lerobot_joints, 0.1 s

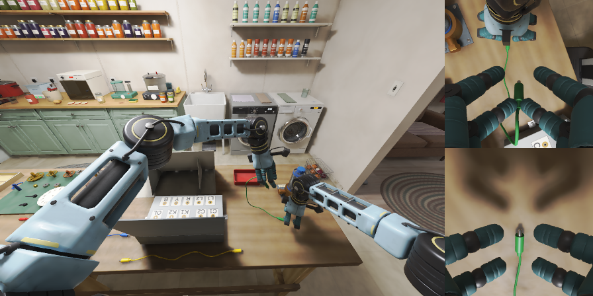R joints 73 22 -97 60 -98 70 44, 563 -147 37, 0 1 -100, -100 7 0, 24, tips 19 -20 109, 19 20 109, -19 20 109, -19 -20 109. L joints 103 9 -113 59 -46 68 -143, 555 -24 245, -9 -39 -92, -100 5 8, 28, tips 19 22 131, 19 -22 131, -19 -9 128, -19 9 128. Torso joints 816. Base. Camera 140 27 672, 77 25 -59, 30 -95 0
{"right_j1.pos": 72.9, "right_j2.pos": 21.8, "right_j3.pos": -96.8, "right_j4.pos": 59.8, "right_j5.pos": -97.6, "right_j6.pos": 70.4, "right_j7.pos": 44.5, "right_grip.pos": 22, "right_thumb_x.pos": 18.6, "right_thumb_y.pos": -20.1, "right_thumb_z.pos": 109.3, "right_index_x.pos": 18.6, "right_index_y.pos": 20.2, "right_index_z.pos": 108.9, "right_middle_x.pos": -18.6, "right_middle_y.pos": 20.0, "right_middle_z.pos": 108.6, "right_ring_x.pos": -18.6, "right_ring_y.pos": -19.9, "right_ring_z.pos": 108.8, "left_j1.pos": 103.0, "left_j2.pos": 9.4, "left_j3.pos": -113.3, "left_j4.pos": 59.1, "left_j5.pos": -46.4, "left_j6.pos": 67.8, "left_j7.pos": -143.2, "left_grip.pos": 25, "left_thumb_x.pos": 18.6, "left_thumb_y.pos": 22.3, "left_thumb_z.pos": 131.4, "left_index_x.pos": 18.6, "left_index_y.pos": -21.8, "left_index_z.pos": 131.0, "left_middle_x.pos": -18.6, "left_middle_y.pos": -9.0, "left_middle_z.pos": 127.9, "left_ring_x.pos": -18.6, "left_ring_y.pos": 9.2, "left_ring_z.pos": 127.9, "t1.pos": 816.1, "forward.pos": 0.0, "left.pos": 0.0, "turn_left.pos": 0.0}

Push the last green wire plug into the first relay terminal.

{"right_j1.pos": 72.8, "right_j2.pos": 21.4, "right_j3.pos": -97.1, "right_j4.pos": 59.7, "right_j5.pos": -98.0, "right_j6.pos": 70.1, "right_j7.pos": 44.8, "right_grip.pos": 21, "right_thumb_x.pos": 18.6, "right_thumb_y.pos": -20.1, "right_thumb_z.pos": 109.2, "right_index_x.pos": 18.6, "right_index_y.pos": 20.2, "right_index_z.pos": 108.8, "right_middle_x.pos": -18.6, "right_middle_y.pos": 20.2, "right_middle_z.pos": 108.7, "right_ring_x.pos": -18.6, "right_ring_y.pos": -20.1, "right_ring_z.pos": 108.7, "left_j1.pos": 103.0, "left_j2.pos": 9.4, "left_j3.pos": -113.2, "left_j4.pos": 59.1, "left_j5.pos": -46.3, "left_j6.pos": 67.8, "left_j7.pos": -143.2, "left_grip.pos": 25, "left_thumb_x.pos": 18.6, "left_thumb_y.pos": 22.2, "left_thumb_z.pos": 131.6, "left_index_x.pos": 18.6, "left_index_y.pos": -22.5, "left_index_z.pos": 131.5, "left_middle_x.pos": -18.6, "left_middle_y.pos": -1.9, "left_middle_z.pos": 124.4, "left_ring_x.pos": -18.6, "left_ring_y.pos": 1.9, "left_ring_z.pos": 124.4, "t1.pos": 816.1, "forward.pos": 0.0, "left.pos": -0.2, "turn_left.pos": 0.0}
